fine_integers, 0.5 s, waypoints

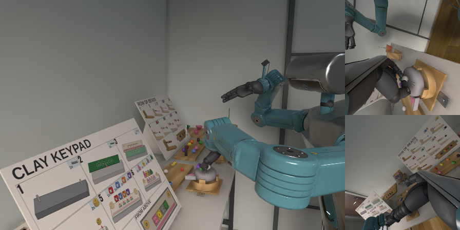R 478 -127 313, 30 95 -12, 86 -32 -39, 96, tips 15 -12 123, 21 106 124, 4 106 125. L 567 75 73, 49 -21 -85, 29 95 -7, 4, tips 18 -33 106, 18 -60 108, 6 -44 65. Camera 451 915 408, 27 -95 -18, -96 -27 0
47797,-12683,31254,-16464,-7586,-10887,9600,1502,-1200,12308,2122,10562,12426,404,10631,12533,56748,7516,7278,3632,25709,-1938,408,1825,-3279,10607,1808,-5999,10781,640,-4375,6479

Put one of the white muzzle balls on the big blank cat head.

47796,-12678,31252,-16457,-7599,-10906,9600,1500,-1198,12309,2123,10560,12426,403,10630,12534,56744,7514,7300,3630,25715,-1940,379,1859,-3233,10619,1811,-6003,10783,638,-4358,6475
